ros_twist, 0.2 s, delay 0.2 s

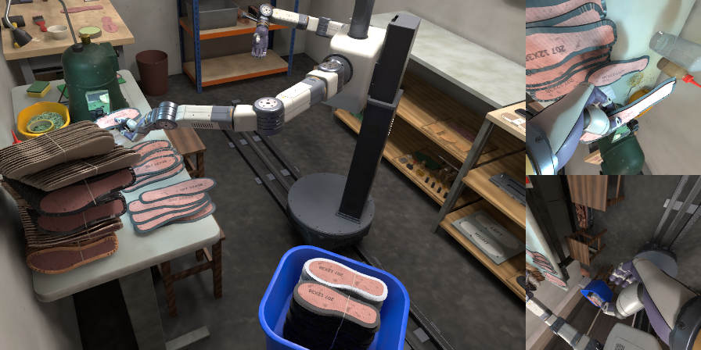R 535 -113 913, -42 91 2, 12 8 -99, 46, tips 15 16 125, 21 77 126, 4 77 126, -13 78 122, -27 80 109. L 654 700 908, 100 -2 8, -8 -11 99, 0, tips 15 -36 124, 22 -51 126, 4 -51 124, -12 -48 122, -28 -49 110. Base. Camera -269 1544 1706, 30 -70 -65, -89 -44 6

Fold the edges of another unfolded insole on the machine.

right_twist: {linear: {x: 0.000, y: 0.000, z: 0.000}, angular: {x: 0.00, y: 0.00, z: 0.00}}
right_gripper: {position: 0.046}
right_thumb: {thumb_x: 0.000, thumb_y: 0.000, thumb_z: 0.000}
right_index: {index_x: 0.000, index_y: 0.000, index_z: 0.000}
right_middle: {middle_x: 0.000, middle_y: 0.000, middle_z: 0.000}
right_ring: {ring_x: 0.000, ring_y: 0.000, ring_z: 0.000}
right_little: {little_x: 0.000, little_y: 0.000, little_z: 0.000}
left_twist: {linear: {x: -0.024, y: -0.033, z: -0.001}, angular: {x: 0.00, y: 0.00, z: -0.21}}
left_gripper: {position: 0.000}
left_thumb: {thumb_x: 0.000, thumb_y: 0.000, thumb_z: 0.000}
left_index: {index_x: 0.000, index_y: 0.000, index_z: 0.000}
left_middle: {middle_x: 0.000, middle_y: 0.000, middle_z: 0.000}
left_ring: {ring_x: 0.000, ring_y: 0.000, ring_z: 0.000}
left_little: {little_x: 0.000, little_y: 0.000, little_z: 0.000}
cmd_vel: {linear: {x: 0.000, y: 0.000}, angular: {z: 0.00}}
